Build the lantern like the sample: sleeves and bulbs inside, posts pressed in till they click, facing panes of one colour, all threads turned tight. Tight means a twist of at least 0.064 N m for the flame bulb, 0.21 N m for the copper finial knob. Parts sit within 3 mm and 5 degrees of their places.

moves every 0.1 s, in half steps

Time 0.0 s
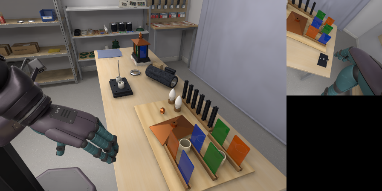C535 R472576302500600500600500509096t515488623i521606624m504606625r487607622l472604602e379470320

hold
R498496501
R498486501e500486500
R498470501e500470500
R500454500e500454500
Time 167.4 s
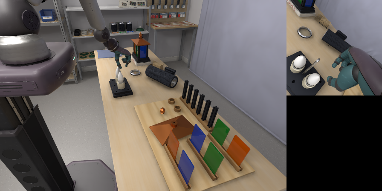C535 R475596467501600503578497563012t515528624i516566625m506543573r490540565l479539559e434463426

R629468481498514501500t500504499i500495499m500500499r500500499l500500499
R636486476498514501500t499498501i499502501m500500501r500500501l500500501
R639492473500516500500i499502500
R638494471500516500500t500498501
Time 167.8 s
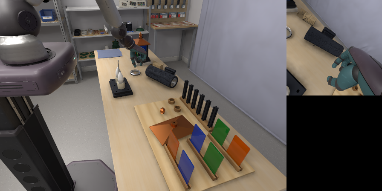C535 R497594463501600502583498556014t515527625i515567625m506543574r490540566l478539560e445462421

R636494470500516500500
R635492468500516500500
R634494464500516500500
R635492462500516500500
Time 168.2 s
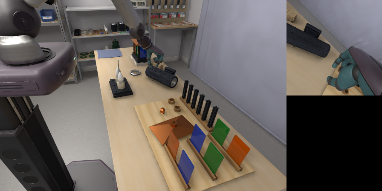C535 R521593458500600501588499548014t515526625i515567625m506543574r490540566l478539560e457466418

R634494460500516500500
R633492456500516500500
R630494453498516501500
R628496449498516501500
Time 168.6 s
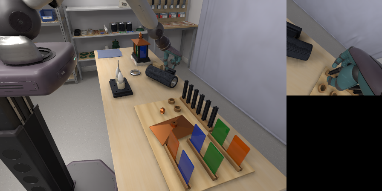C535 R543592451500600501592500540014t515526625i515567625m506543574r490540566l478539560e467471414

R626502448498516501500
R611524453500514500500
R589550458499512498500
R558562471
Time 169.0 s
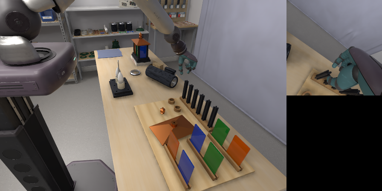C535 R562597444499600500595501532014t515526625i515567625m506543574r490540566l478539560e477480411

R530558483
R510536492502502499500
R501518496
hold
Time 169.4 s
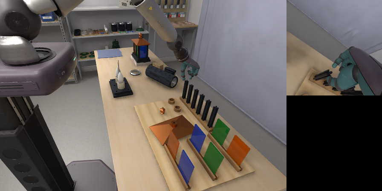C535 R564604443499600500595501531014t515526625i515567625m506543574r490540566l478539560e481487411

hold
hold
R497516499
R497534499499500498500
R497546499
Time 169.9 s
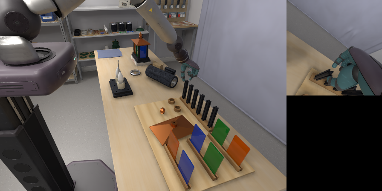C535 R564606443500600500595500531014t515526625i515567625m506543574r490540566l478539560e482490411

R497542499
R497528497
R497514497
hold
